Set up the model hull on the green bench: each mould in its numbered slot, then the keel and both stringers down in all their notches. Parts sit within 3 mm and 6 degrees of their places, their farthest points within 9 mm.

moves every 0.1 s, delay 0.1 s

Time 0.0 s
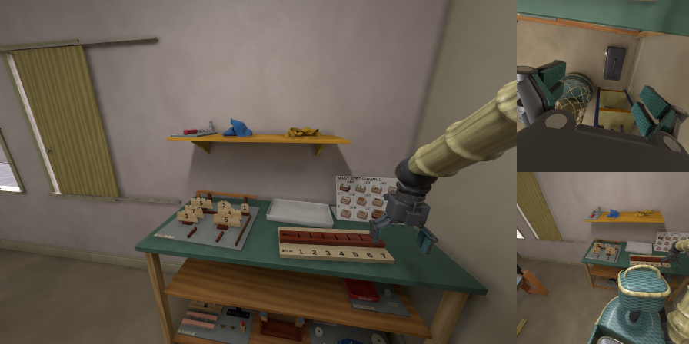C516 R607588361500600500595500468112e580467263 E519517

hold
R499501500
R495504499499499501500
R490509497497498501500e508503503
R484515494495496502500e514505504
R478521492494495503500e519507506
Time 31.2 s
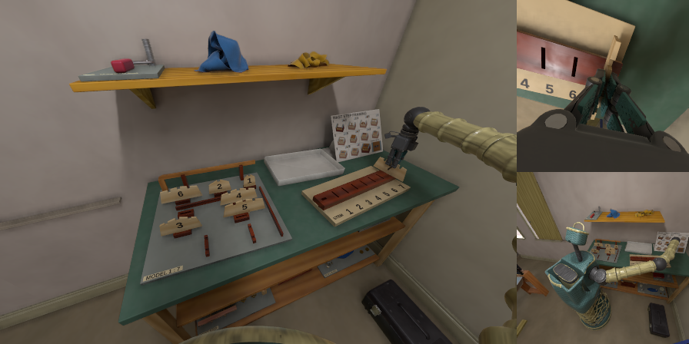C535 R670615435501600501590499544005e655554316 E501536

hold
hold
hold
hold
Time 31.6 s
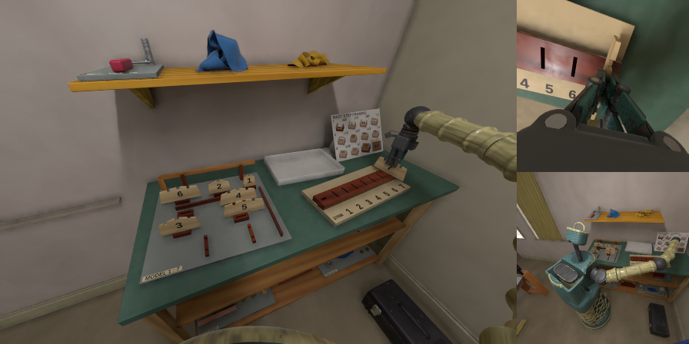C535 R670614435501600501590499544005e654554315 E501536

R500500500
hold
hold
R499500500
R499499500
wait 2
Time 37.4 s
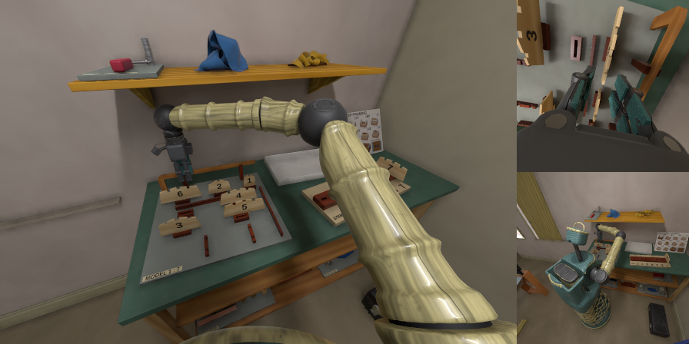C535 R423603391501600500474500597036e537536354 E501536

R483520497501497501500e485511500
R495516499e495510502
Re500506502
hold
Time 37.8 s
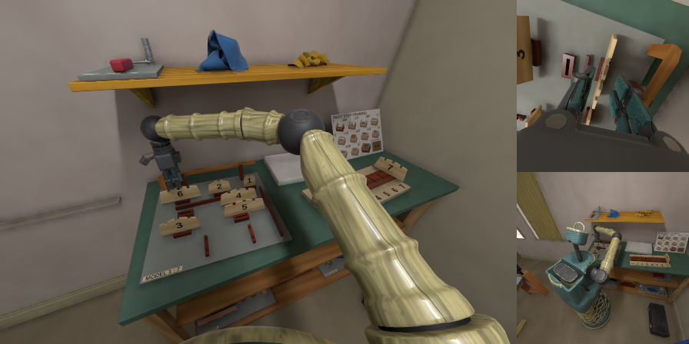C535 R413611389500600500469500595036e527542354 E501536

hold
R500500500
hold
hold
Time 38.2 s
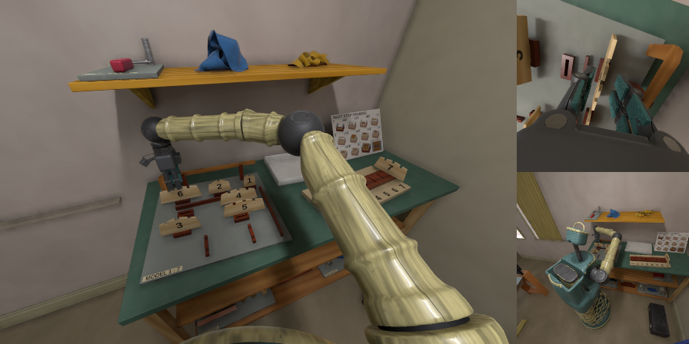C535 R413612389500600500469500595036e528542354 E501536

R502501500
hold
hold
hold
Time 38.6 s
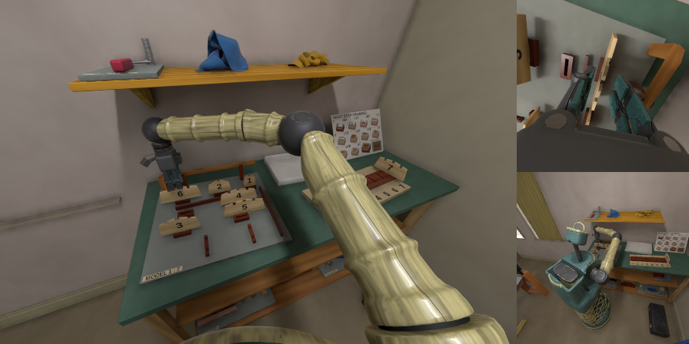C535 R413612389500600500469500595036e528542354 E501536

hold
R501502500
R502504500
R501505500
R500505499
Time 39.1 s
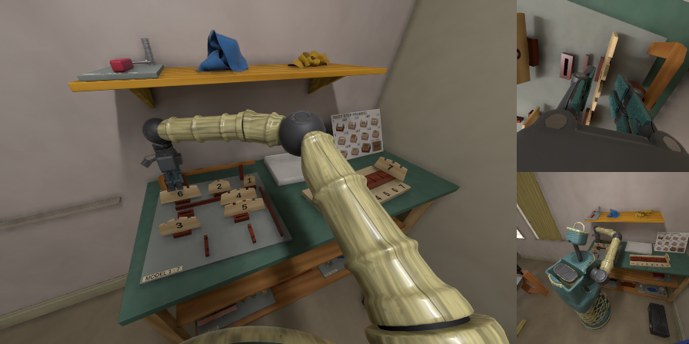C535 R414613389500600500469500595036e528542354 E501536

R500505499
R500505500
R500505500
R500505500
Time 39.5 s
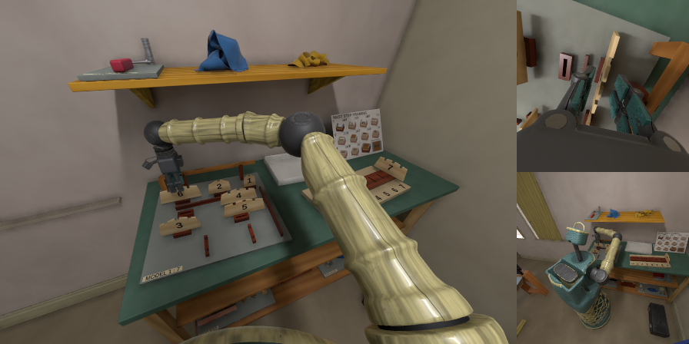C535 R414615389500600500469500595036e529543354 E501536

R500505499
R500505499
R500505500
R500505500
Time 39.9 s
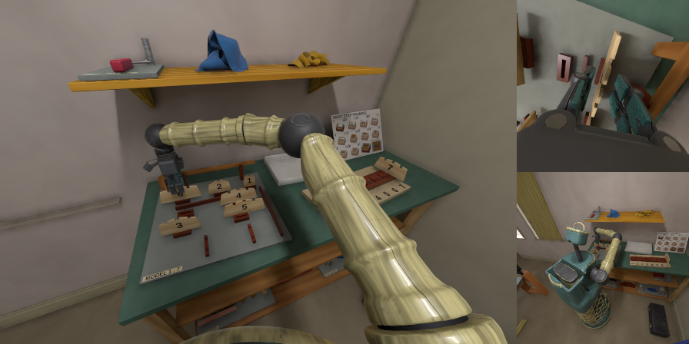C535 R414618389500600500469500595036e528544354 E501536

R500506500
R500505500
R500503500
hold
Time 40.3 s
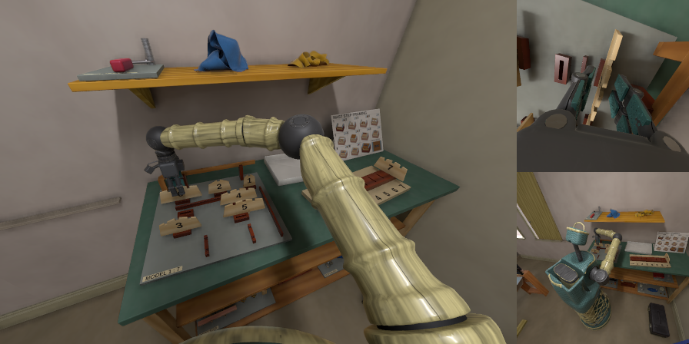C535 R414620389500600500469500595036e528545355 E501536

R500500499500500500464
hold
hold
hold
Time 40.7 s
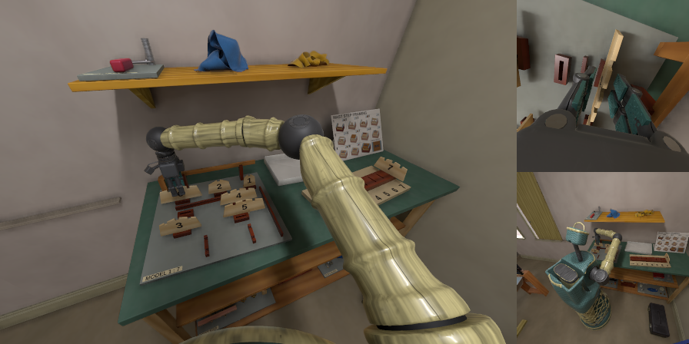C535 R414621389500600500469500595024e528545355 E501536

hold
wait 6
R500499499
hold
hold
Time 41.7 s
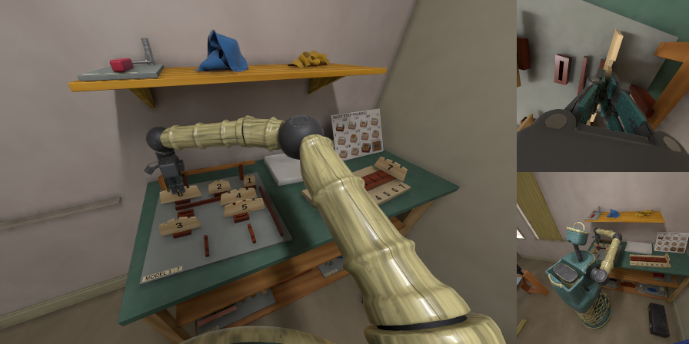C535 R414620389500600500469500595005e528545355 E501536

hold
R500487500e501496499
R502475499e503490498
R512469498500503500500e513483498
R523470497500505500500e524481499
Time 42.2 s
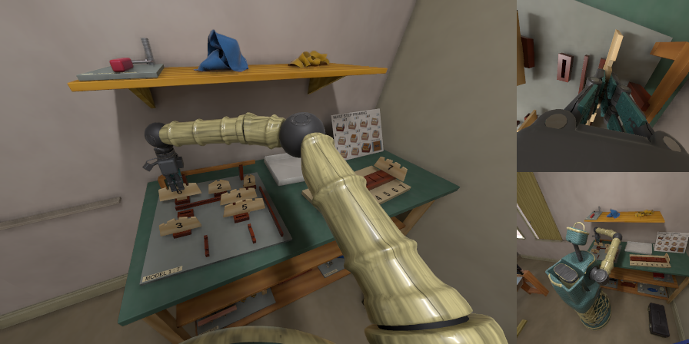C535 R414615389500600500469500595006e529543354 E501536

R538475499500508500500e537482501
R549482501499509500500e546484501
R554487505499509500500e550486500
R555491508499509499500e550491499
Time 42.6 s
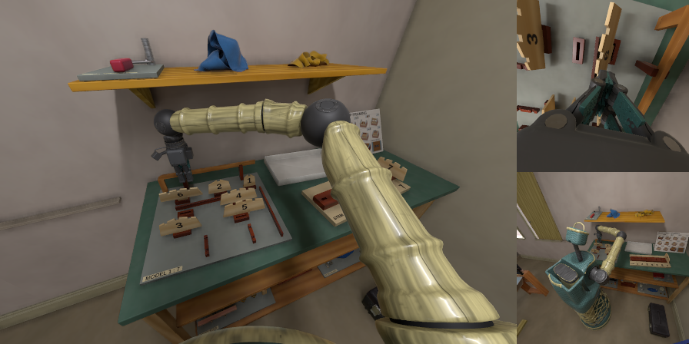C535 R429604389500600501479499598000e544535354 E501536

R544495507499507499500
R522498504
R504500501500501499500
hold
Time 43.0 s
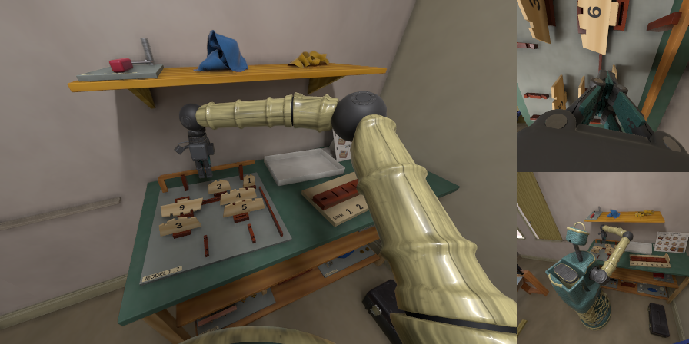C535 R446602392500600500489500599000e560531354 E501536

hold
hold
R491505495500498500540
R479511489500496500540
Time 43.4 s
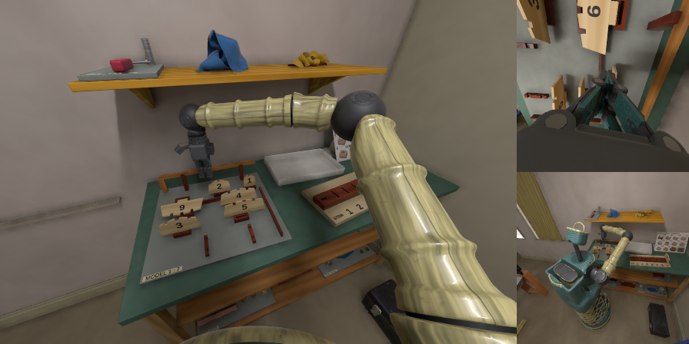C535 R446602392500600501489499599000e560531354 E501536

R468517484500494500540e475509503
R462521481500493500540e469514504
R461525479500492500540e466515503
R462527480500492500540e467515502
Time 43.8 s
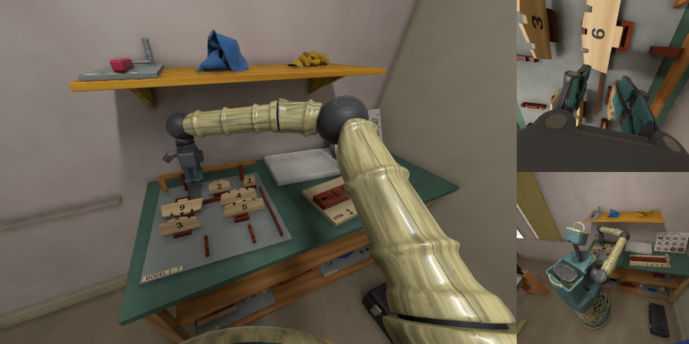C535 R434609385501600500481500598052e550535355 E501536

R468528483500493501540e471516502
R475528487500495501519e478516502
R486525493e487514502
R495519497e494510502
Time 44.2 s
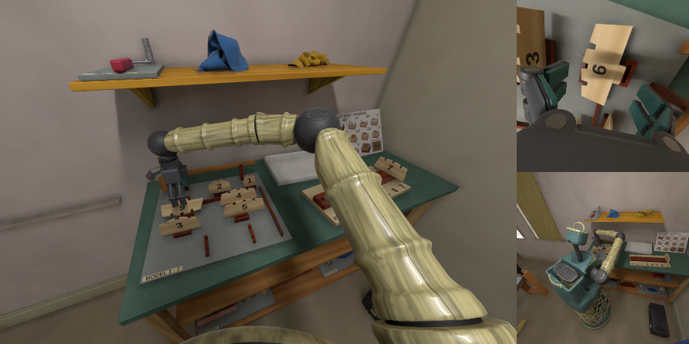C535 R420621378500600500471500596106e537542356 E501536

R499510499
R500503500
hold
R500499500500499500500
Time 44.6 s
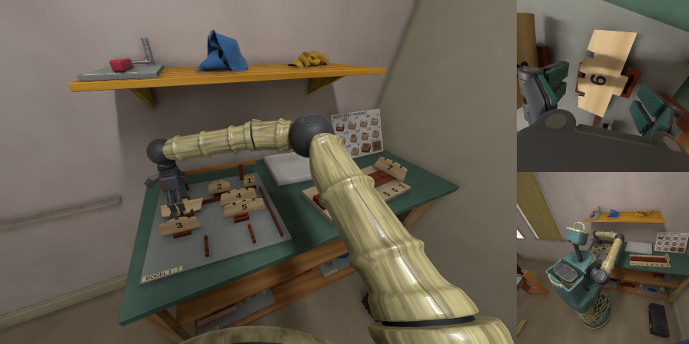C535 R419626377500600500471500596106e535545356 E501536

hold
hold
R500500499
R501502499
R501504499
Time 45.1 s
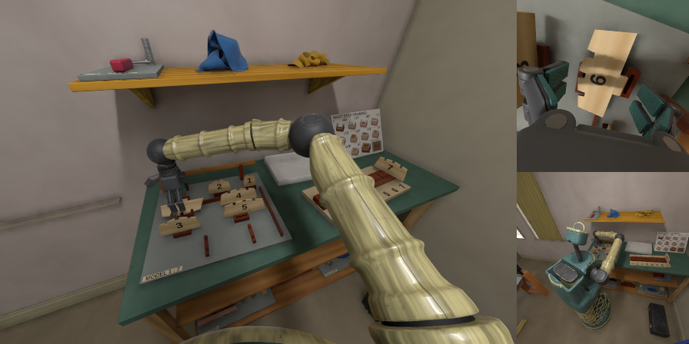C535 R419626377500600500470500595106e535544356 E501536

R501505499
R500505499
R500505500
R500505500
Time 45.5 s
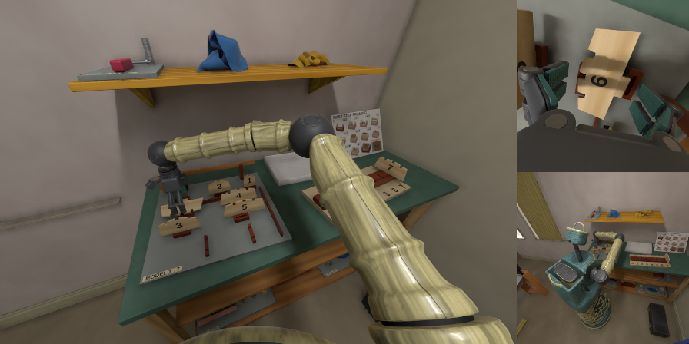C535 R419628377500600500470500595106e535545356 E501536

R500505500
R500505500
R500505500
R500504500
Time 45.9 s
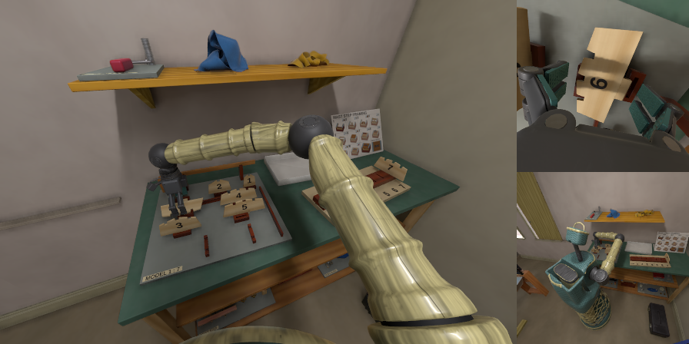C535 R419630377500600500470500595106e535546356 E501536

R500504499
R500505499
R500505500e501507502
R500504500e501507502
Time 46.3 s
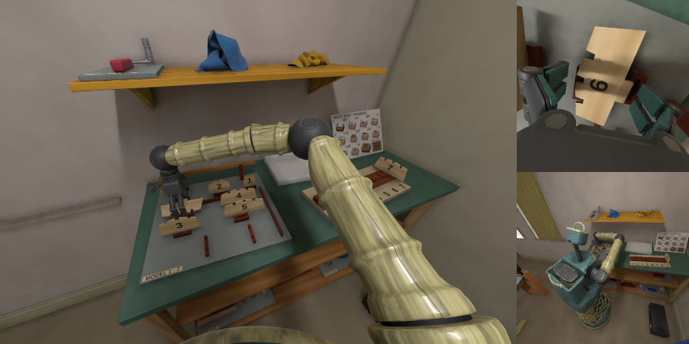C535 R419632377500600500470500595106e535547356 E501536

R500503500e500501500
Re500498499
hold
R500499500500500500460
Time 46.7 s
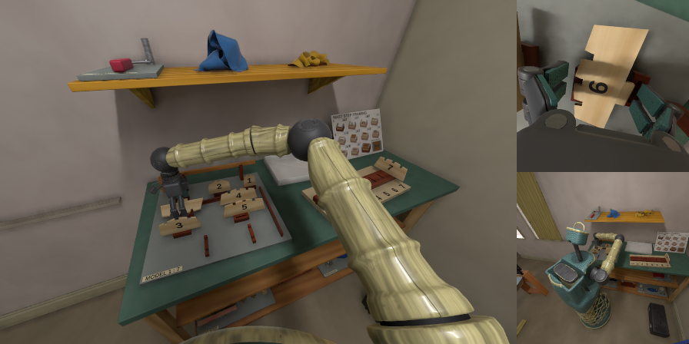C535 R419634377500600500470500595106e535548357 E501536

R500500500500500500460
R500500500500500500460
R500500500500500500460
R500500500500500500490
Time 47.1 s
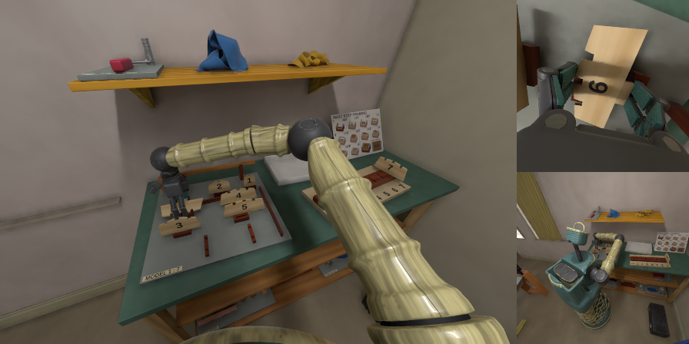C535 R419633377500600500470500595088e535548357 E501536

R500500500500500500490
R500500500500500500490
hold
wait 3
R500489499
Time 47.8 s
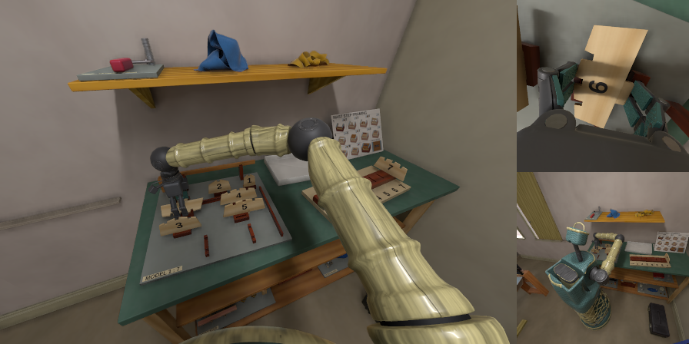C535 R419633377500600500470500595087e535548357 E501536

R502476500e504489498
R512467500e514483498
R524465501e525482499
R536467503e537481499
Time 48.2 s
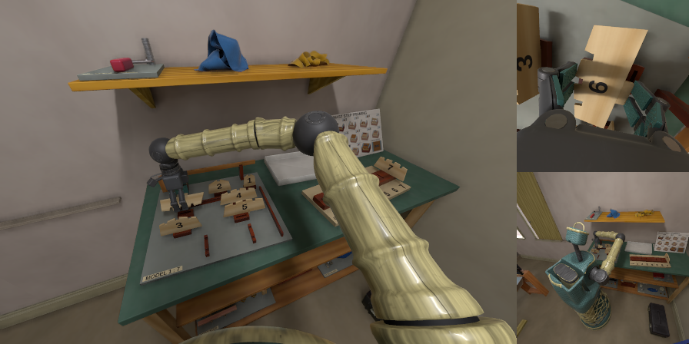C535 R423623377500600501470499595087e538543356 E501536

R545474504499499500500e545483498
R551481504e549488498
R553486505499499499500e550492497
R554490506499499499500e550494495
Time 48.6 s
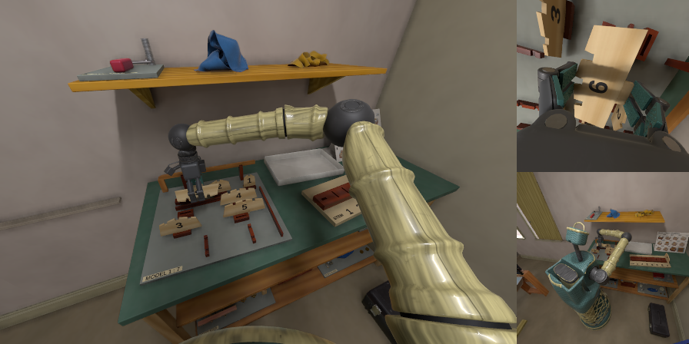C535 R442613379499600500469499595087e557536355 E501536

R554494505499499499500e550496493
R554497505e550498492
R555498506499498499500e549500491
R555499506e549501489
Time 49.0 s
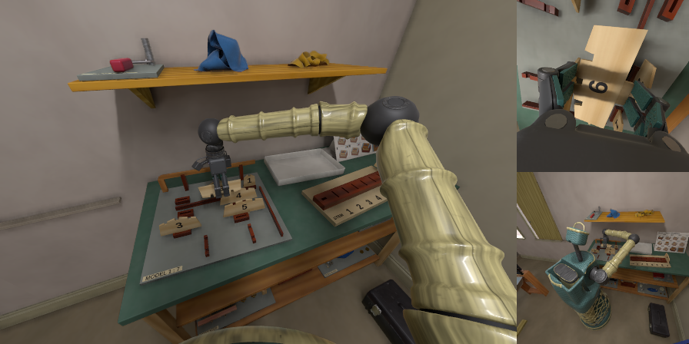C535 R466610381500600500468500595087e579534353 E501536

R555500506e548502487
R554500506500499500500e547503485
R554500506500498500500e545505484
R554501506e544505482
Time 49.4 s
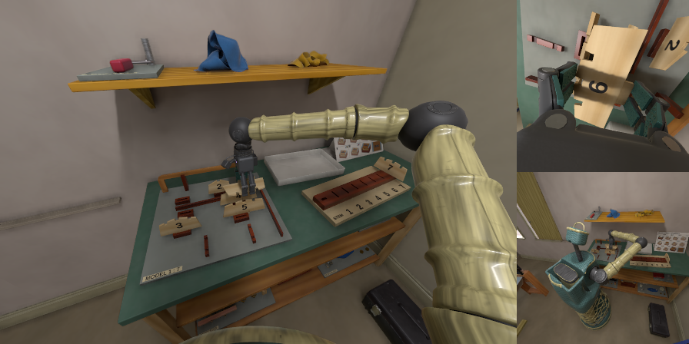C535 R489610384500600500465500594087e600535347 E501536

R554501506499499499500e542505481
R553501506e540506480
R553501507500499499500e540505478
R554502506500498499500e539507477
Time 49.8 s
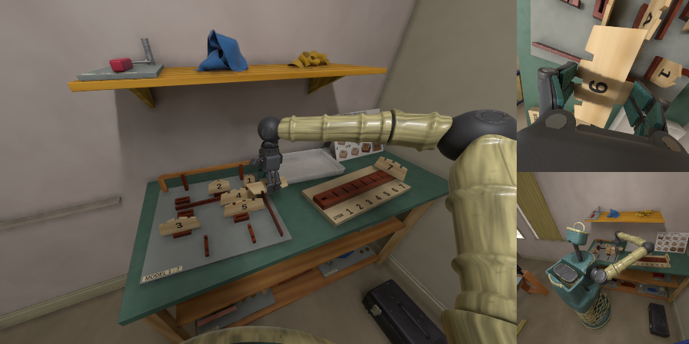C535 R513610387500600499464501593087e620537339 E501536

R554502506e537509477
R554502506500499500500e536509475
R553502507500498500500e533508475
R553502506e531508475
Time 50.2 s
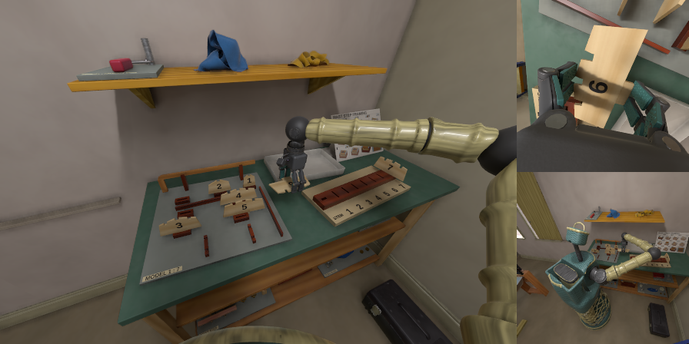C535 R537611390500600499462501592087e637541328 E501536

R553502506500499499500e529508475
R553501506500499499500e527509475
R553502506499499499500e525509475
R554502507499499499500e524509475
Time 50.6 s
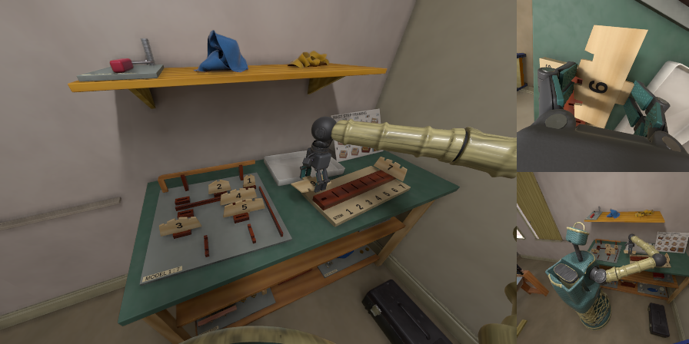C535 R561613393500600499460501591087e650545317 E501536

R553502507500499499500e522509476
R553502506500499499500e520510477
R553503506500498499500
R553505506
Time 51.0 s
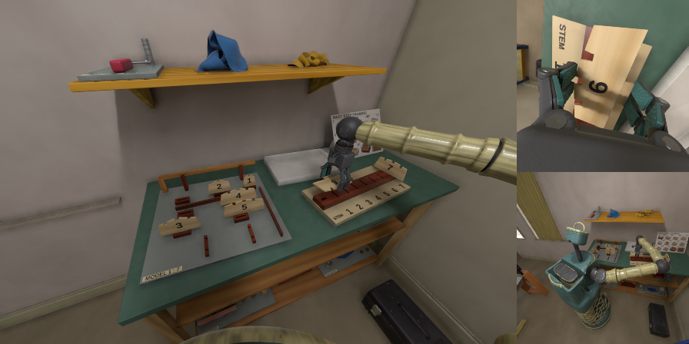C535 R584614396501600498458502591087e660550306 E501536

R551508506500499499500e515509480
R544515505e512512485
R536520504500499499500e509512489
R523521503
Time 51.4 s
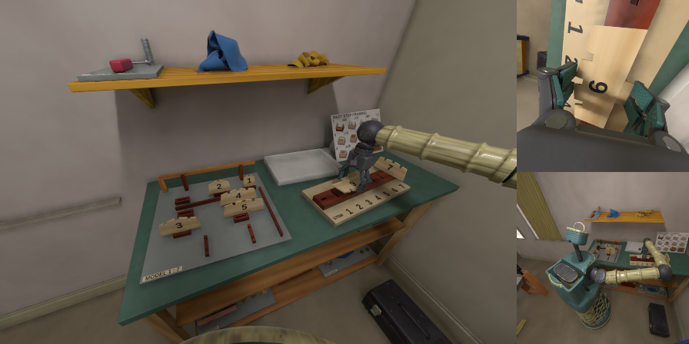C535 R605619399501600497456503590087e667554298 E501536

R509517501
R501510500
R499503500500500500500
hold
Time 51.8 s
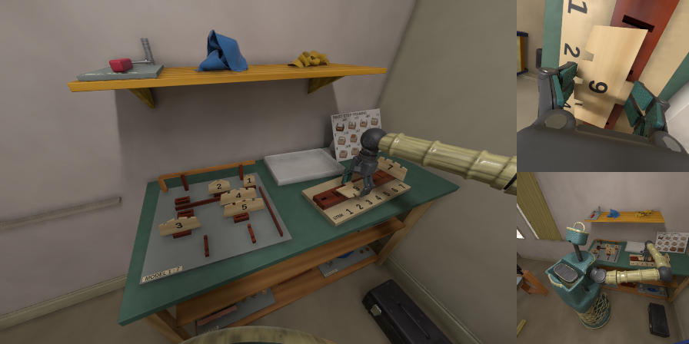C535 R610625399502600498456503590087e668557296 E501536

hold
hold
hold
R498499499
R498499500
